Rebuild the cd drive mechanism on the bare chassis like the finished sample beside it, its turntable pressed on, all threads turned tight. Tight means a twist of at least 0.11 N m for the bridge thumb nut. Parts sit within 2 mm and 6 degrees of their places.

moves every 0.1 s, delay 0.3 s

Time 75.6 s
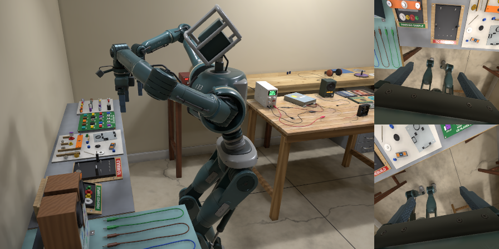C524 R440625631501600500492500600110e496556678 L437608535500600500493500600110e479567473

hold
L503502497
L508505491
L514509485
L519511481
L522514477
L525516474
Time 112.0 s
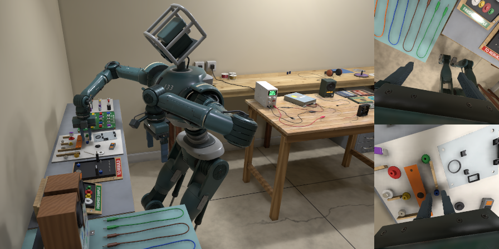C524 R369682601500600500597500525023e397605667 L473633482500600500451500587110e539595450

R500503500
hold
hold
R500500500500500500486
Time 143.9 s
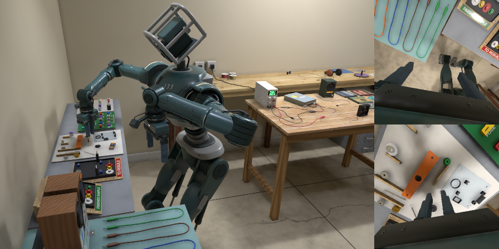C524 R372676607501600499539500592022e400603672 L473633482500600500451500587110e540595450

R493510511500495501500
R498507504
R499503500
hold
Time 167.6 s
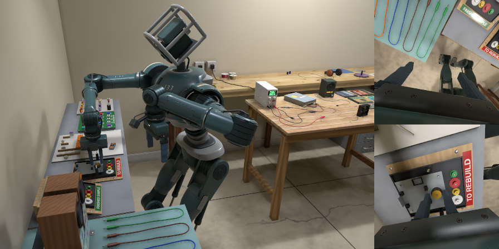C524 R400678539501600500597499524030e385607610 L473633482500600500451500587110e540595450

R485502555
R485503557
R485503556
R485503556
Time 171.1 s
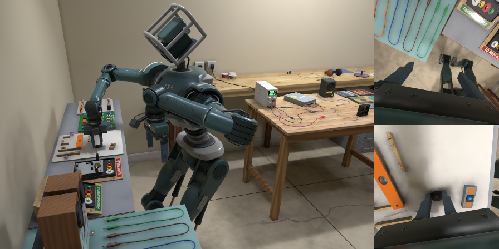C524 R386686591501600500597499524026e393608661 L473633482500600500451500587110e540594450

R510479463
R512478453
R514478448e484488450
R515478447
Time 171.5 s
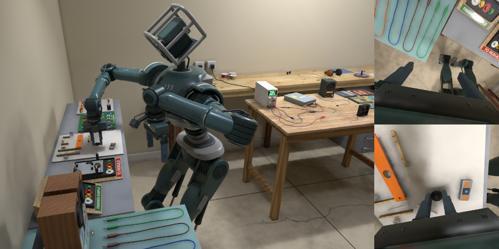C524 R387681586501600500597499524026e392606658 L473633482500600500451500587110e540594450

R515480447
R514490448
R513502451
R511511459
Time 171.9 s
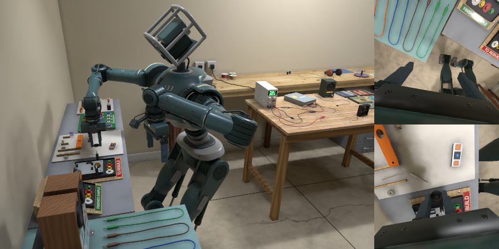C524 R393671565501600501597499524026e385602638 L473633482500600500451500587110e539595450

R509516468
R505515481
R502512491
R500507497
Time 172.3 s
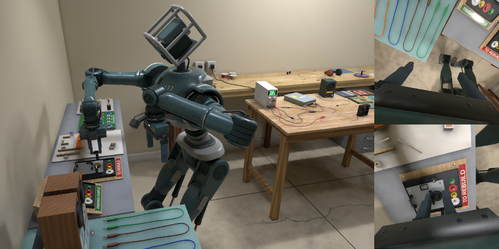C524 R398671544501600501597499524026e384602616 L473633482500600500451500587110e539595450

R501504500
hold
hold
hold
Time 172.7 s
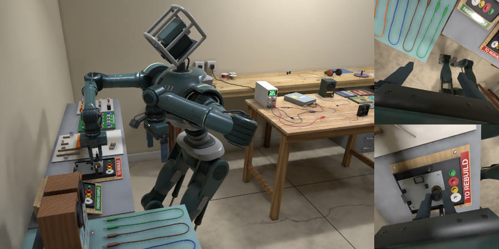C524 R400676538501600500597499524026e385606610 L473633482500600500451500587110e539595450

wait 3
R499501500
R500502500
R500504500
R500505500
R500506500
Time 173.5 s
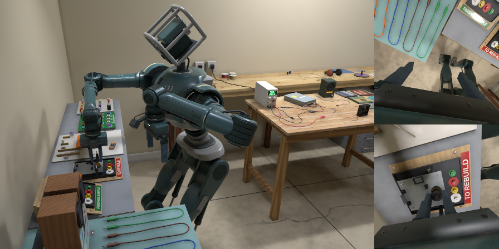C524 R400676538501600500597499524026e384606610 L473633482500600500451500587110e539595450

R500505500
hold
hold
hold
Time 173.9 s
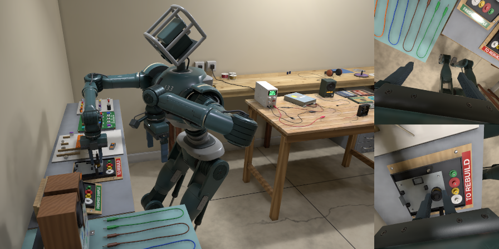C524 R400678538501600500597499524026e384607610 L473633482500600500451500587110e539595450

hold
R500501500500500500510
R500501500500500500508
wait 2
R500497500
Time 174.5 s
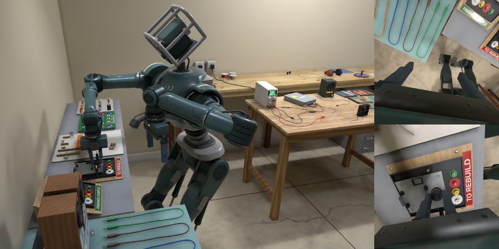C524 R400679538501600500597499524031e385607610 L473633482500600500451500587110e539595450

R500493500
R500493500
hold
hold
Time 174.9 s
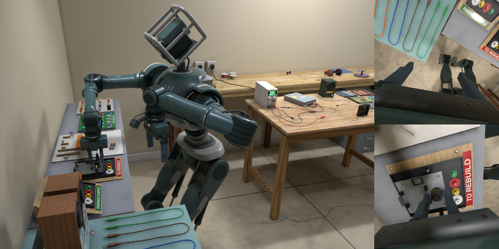C524 R400679538501600500597499524034e385607610 L473633482500600500451500587110e539595450

R500500500500500500484
hold
hold
hold
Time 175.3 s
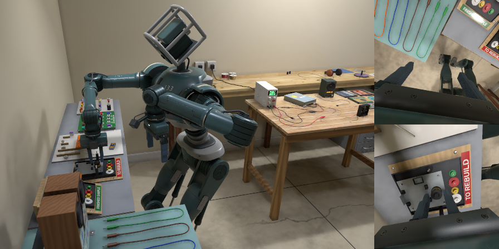C524 R400677538501600500597499524034e384606610 L473633482500600500451500587110e539595450

hold
R500502500
R500505500
R500507500
R500510500
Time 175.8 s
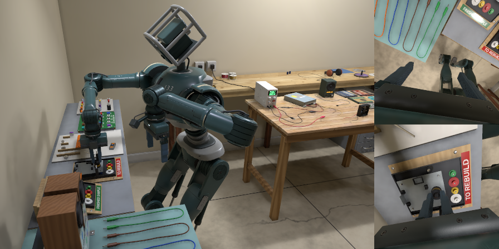C524 R400677538501600500597499524018e384606610 L473633482500600500451500587110e539595450

R500513500
R500515500
R500515500
hold
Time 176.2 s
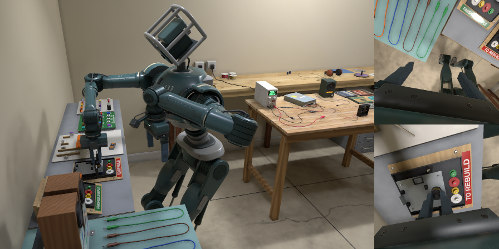C524 R400677538501600500597499524018e385607610 L474633482500600500451500587110e539595450

hold
R500507501
R500499501e500495500
R500490501
R498480504500497500500
R491476516500489500500
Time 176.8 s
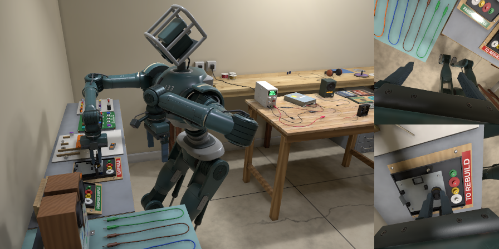C524 R400678538501600500597499524018e385607610 L474633482500600500451500587110e540595450

R483478529500480500496
R476489541500473500500
R472503549500468500500
R472516550500467500500
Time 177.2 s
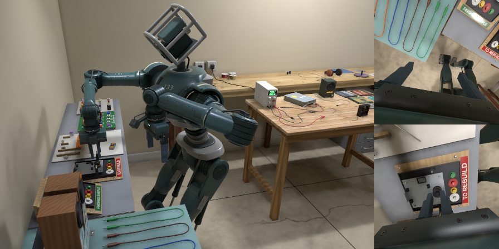C524 R398671541501600501595499531018e384602614 L473633482500600500451500587110e540595450

R474525547501468500500
R478527539501473500500
R483525530500479500500
R490520517500488500500
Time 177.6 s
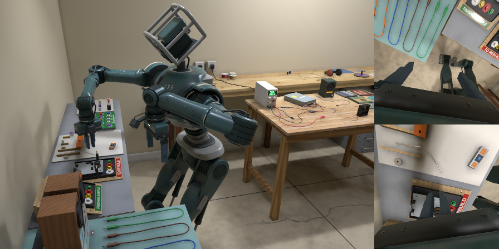C524 R387671561500600500572500569014e384602635 L473633482500600500451500587110e540595450

R496515507501495500500
R499508501
R500503500500500500500
R500501500
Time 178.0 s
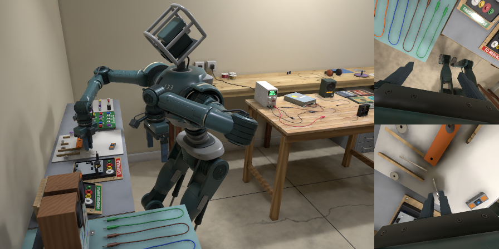C524 R380681574501600500547500588014e387607646 L473633482500600500451500587110e540594450

hold
hold
hold
hold
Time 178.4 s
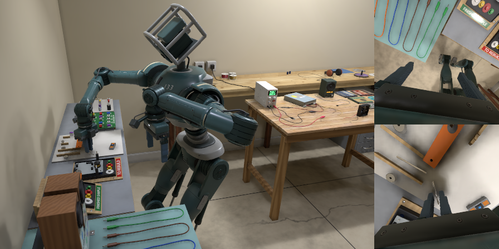C524 R379684575501600500546499589014e387608646 L473633482500600500451500587110e540594450

R500503498500501500500
R501506497499502500500
R501507499499502500500
R500506500
hold
R500502500
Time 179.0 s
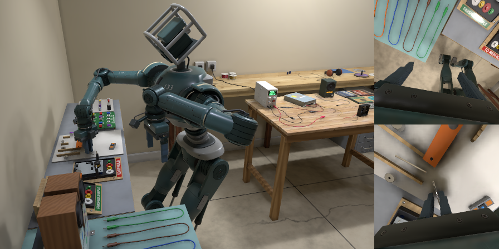C524 R380685574501600500548500588014e387609646 L473633482500600500451500587110e540594450

R500501500500500500486e499495497
Re499495497
hold
hold
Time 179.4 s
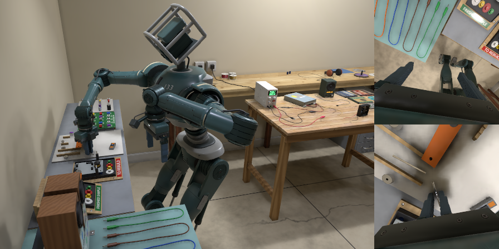C524 R380687574501600500548500588014e387609645 L473633482500600500451500587110e540594450

hold
hold
R501492497500499500500
R502485492500496500500
R505483476500488500500
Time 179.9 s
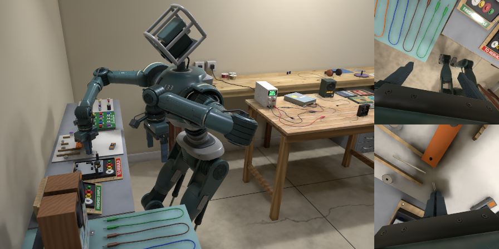C524 R380687574501600500548500588003e386608645 L473633482500600500451500587110e540595450

R507485459500480500500
R509487448501475500500
R510487443500472500500
R511487443500472500500
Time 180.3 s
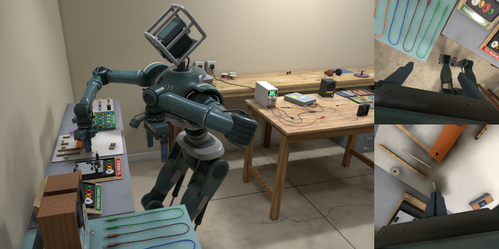C524 R381682569501600499541500591003e385606641 L473633482500600500451500587110e540595450

R510489446500474500500
R508497455499478500500
R506505467499483500500
R503510482500490500500
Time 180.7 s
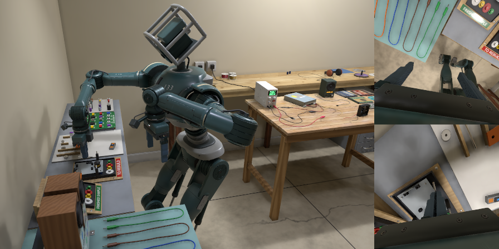C524 R385676545501600501501499600003e383605618 L473633482500600500451500587110e540595450

R501512493
R500508499
R500503500
R500501500
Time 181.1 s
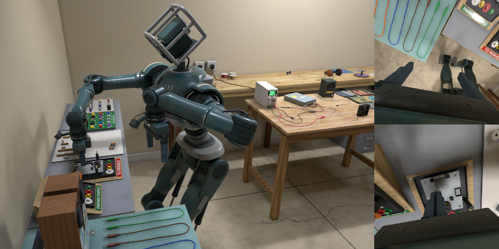C524 R388677530502600501475500597003e386607603 L473633482500600500451500587110e540595450

hold
hold
hold
hold
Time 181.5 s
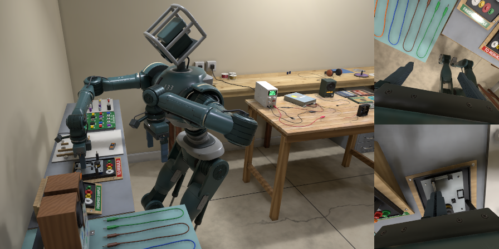C524 R388679530501600501475500597003e386608603 L473633482500600500451500587110e540595450

R500501500499500503500
R499502500498499505500
R499502500498499505500
R500502500499500504500
R501502500
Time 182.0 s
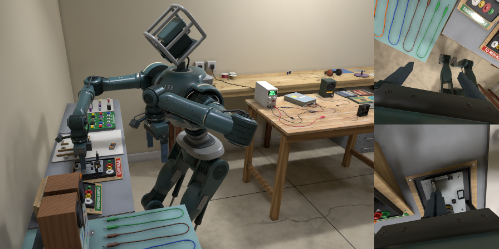C524 R388680530499600500475500597003e386608603 L473633482500600500451500587110e540595450

R502502500500500500500
R502502500501500497500
R501502500501500495500
R500502500501500495500
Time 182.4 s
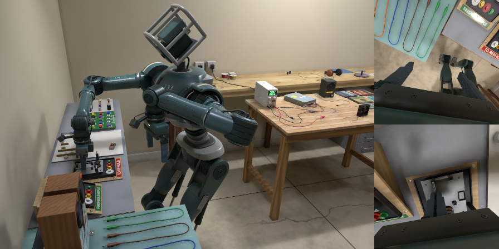C524 R388680530494600498475500597003e386608604 L473633482500600500451500587110e540595450

R500502500501500496500
R500502500
hold
hold
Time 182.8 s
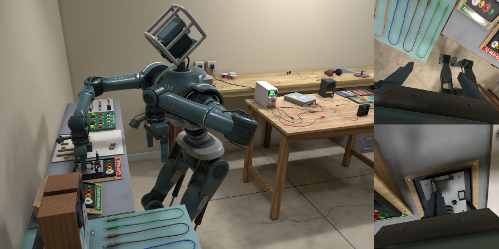C524 R388681530501600500475500597003e386609603 L473633482500600500451500587110e540595450

R500500500
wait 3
R500500500500500500510
hold
hold
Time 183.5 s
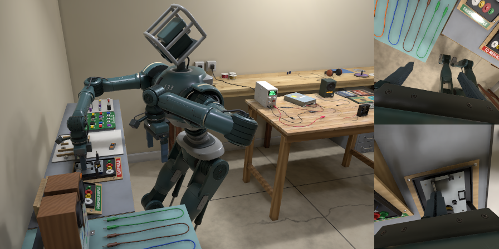C524 R388681530501600500475500597003e386609603 L473633482500600500451500587110e540595450

hold
R499498500
R498492502
R495488508
R487490520500499500500
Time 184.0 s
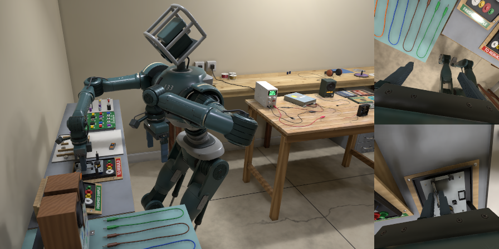C524 R388681530502600500475500597013e386609603 L473633482500600500451500587110e540595450

R478495531500499500497
R471499540500499500500
R468502546501498500500
R467504548501498500500
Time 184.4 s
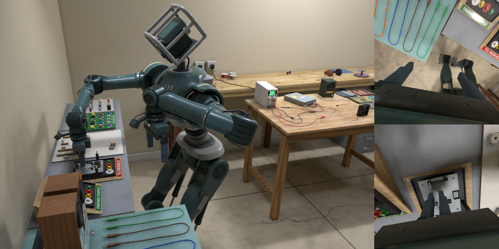C524 R385677534501600500474500597013e385607608 L473633482500600500451500587110e540595450

R467506547500498500500
R467506546500498500500
R470505542500498500500
R475506535
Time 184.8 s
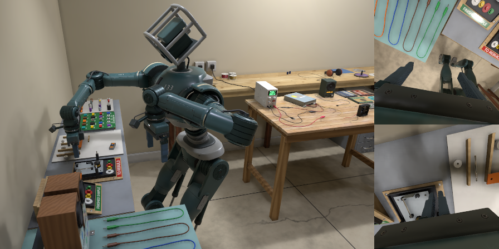C524 R372678553501600500472500596009e383607625 L473633482500600500451500587110e540595450

R482508525501499500500
R490510514
R496509506
R498505502500500501500
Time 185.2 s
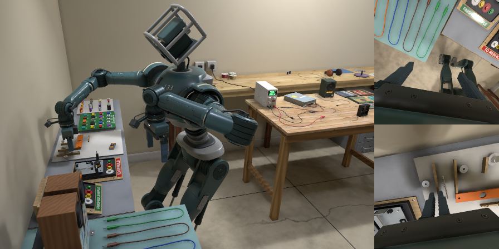C524 R359680571501600500469501595009e385608639 L473633482500600500451500587110e540595450

hold
hold
hold
hold
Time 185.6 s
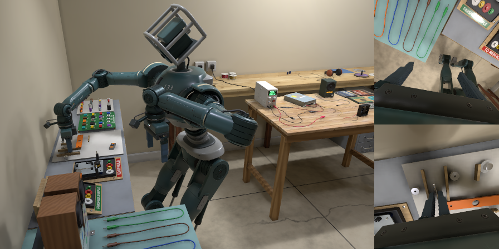C524 R356684575501600500469500595009e385610641 L473633482500600500451500587110e540595450

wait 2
R501504500499501500500
R501507500e500500500
R501507500500501500500
R500506499
R500505500
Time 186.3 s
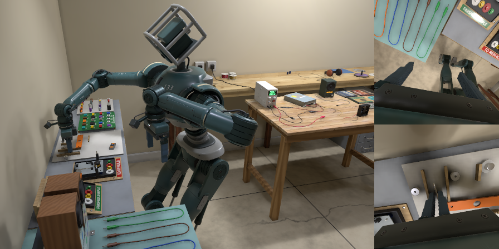C524 R356685575501600500469501595009e386610641 L473633482500600500451500587110e540595450

hold
hold
R500500500500500500491
hold
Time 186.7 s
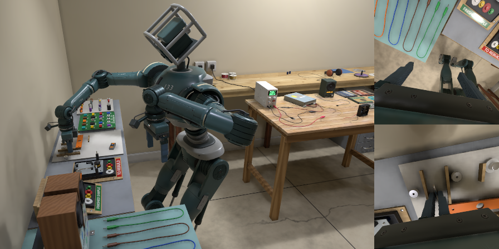C524 R356687575501600500470500595009e385610641 L473633482500600500451500587110e540595450

hold
hold
hold
hold
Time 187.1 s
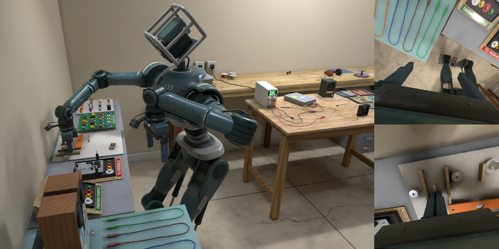C524 R356687575501600500470500595003e385610641 L473633482500600500451500587110e540595450

R501491499
R503482496
R512481484500501500500
R522485471
R531489459500502500500
R537491452500502499500
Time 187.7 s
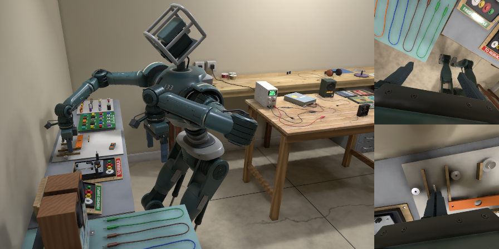C524 R357683574501600500470500595003e385609641 L473633482500600500451500587110e540595450

R538491451500502499500e497495460
R536492453500502500500e499493459
R530496462500502500500
R522501471
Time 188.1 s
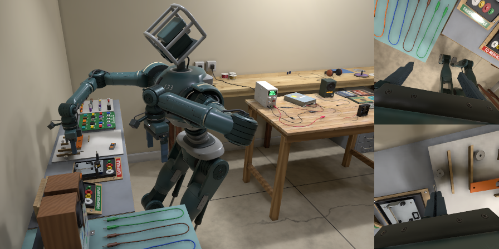C524 R369678558501600500472500596003e384607630 L473633482500600500451500587110e540595450

R512507483
R505511493
R502509499
R500504500
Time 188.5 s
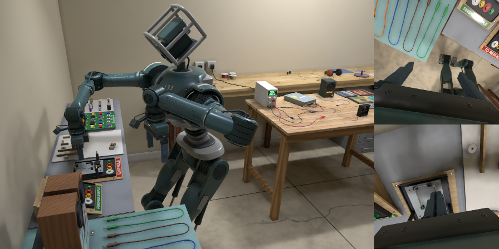C524 R382676541501600501475500597003e384606614 L473633482500600500451500587110e540595450

hold
hold
hold
hold
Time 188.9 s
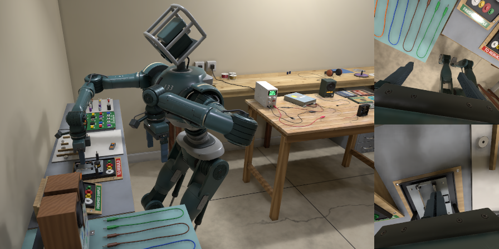C524 R384679539501600500475500597003e384608612 L473633482500600500451500587110e540595450

hold
R499500500499500503500
R499501500499501505500
R500502500499501505500
R500502500499500504500
R501502500
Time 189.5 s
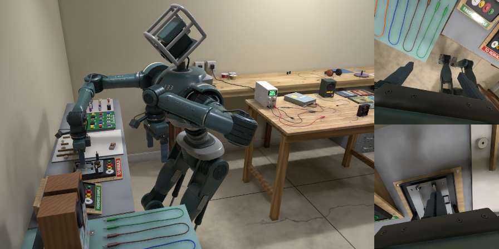C524 R384679539499600499475500597003e384608613 L473633482500600500451500587110e540595450

R502501501500500500500
R502502501501500497500
R501502500501500495500
R501502500501500495500
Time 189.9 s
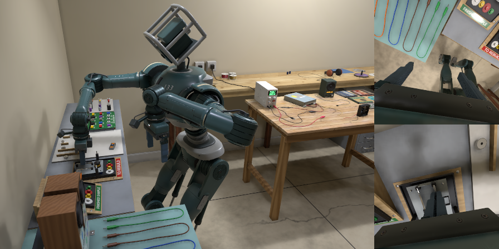C524 R384680539494600499476500597003e384607613 L473633482500600500451500587110e540595450

R500502500501500496500
hold
hold
R500501500500500500510
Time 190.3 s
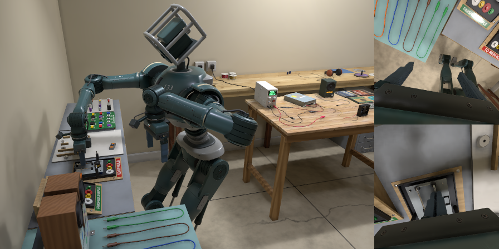C524 R384681539500600500476500597003e384609613 L473633482500600500451500587110e540595450

hold
R500500500
hold
R499498500
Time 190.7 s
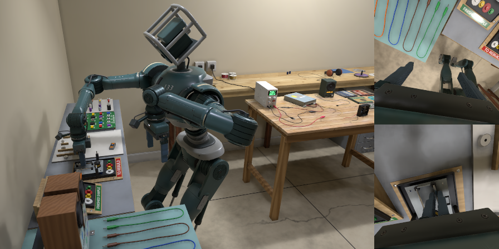C524 R384681539502600500476500597012e384609612 L473633482500600500451500587110e540595450

R498492503
R496486508500501500500
R488488523500503500500
R479493539500504500509
R474498551500505500500
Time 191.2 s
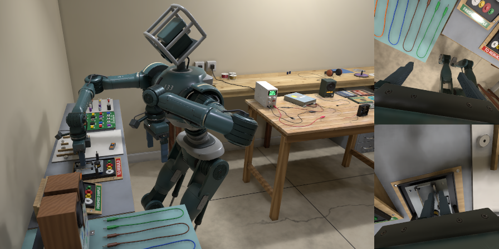C524 R384680540501600500476500597013e384608613 L473633482500600500451500587110e540595450

R471500557500506500500
R470500558500507500500
R470500558500507500500
R470500558501507500500e511497543
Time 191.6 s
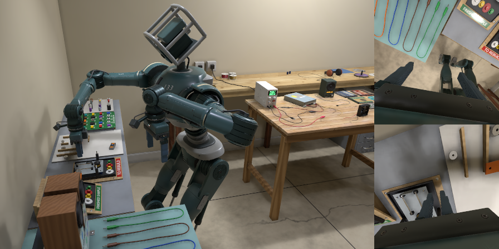C524 R376676555501600500481500598022e383606628 L473633482500600500451500587110e540595450

R470500558501507500500e514497540
R470499557500506500500e515499536
R470500558500506500500e515500532
R470500558501507500500e514500526
